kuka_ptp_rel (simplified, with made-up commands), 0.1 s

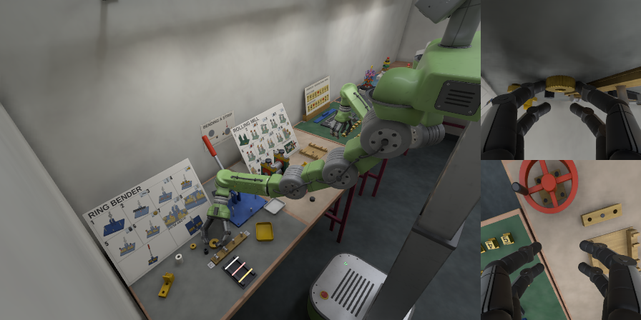R joints 30 -16 71 57 59 -146 -45, 437 -403 109, 0 1 -100, 28 96 1, 54, tips 18 -35 147, 18 35 147, -18 35 146, -18 -34 147. L joints 20 30 12 39 92 113 156, 474 543 28, -40 68 -61, -87 -50 0, 37, tips 19 25 148, 18 -28 147, -18 -23 146, -18 22 146. Torso joints 744. Base. Camera -63 849 841, 61 -55 -58, -71 -71 -7

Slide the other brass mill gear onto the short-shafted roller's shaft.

R: GRIP(54.1)
L: GRIP(20.9)
L: SET_thumb({thumb_x 0.0, thumb_y -8.3, thumb_z -2.6})
L: SET_index({index_x 0.0, index_y 11.5, index_z -4.1})
L: SET_middle({middle_x 0.0, middle_y 10.8, middle_z -3.6})
L: SET_ring({ring_x 0.0, ring_y -11.1, ring_z -4.1})
